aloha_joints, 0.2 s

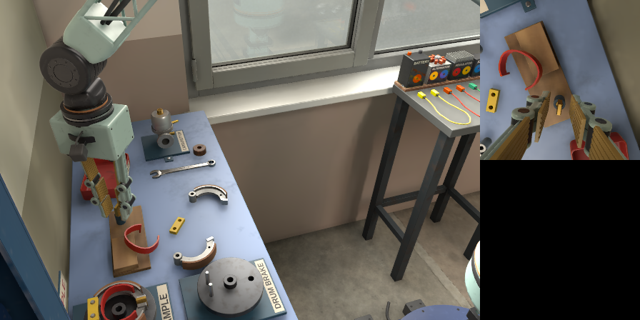R joints 24 55 80 0 46 -83, 873 -377 62, 0 0 -100, 86 -51 0, 34. Torso joints 155. Camera 805 324 694, -23 -75 -62, -95 30 -1
[0.421, 0.961, 1.388, 0.001, 0.795, -1.454, 0.20, 0.155]

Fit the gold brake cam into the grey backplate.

[0.421, 0.962, 1.387, 0.001, 0.797, -1.454, 0.00, 0.155]
